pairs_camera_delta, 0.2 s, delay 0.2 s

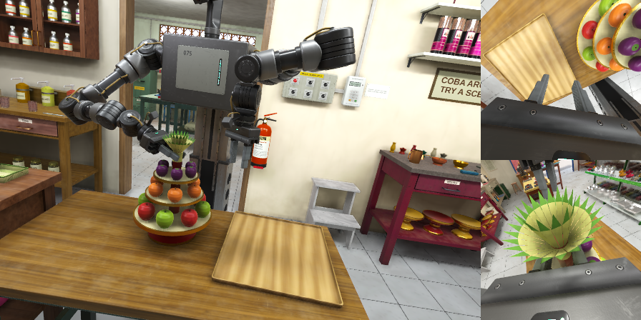R -210 -14 934, 82 55 -14, -32 23 -92, 32. L -6 6 881, -13 95 29, -66 -30 69, 46. Base. Camera 578, 13 -95 -29

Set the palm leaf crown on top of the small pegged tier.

R: position x=+0 y=+0 z=+0 rotation rx=+0.3 ry=+0.0 rz=+0.3 grip=+12 | L: position x=+0 y=+0 z=+0 | base forward=+0 left=+0 turn_left=+0.0
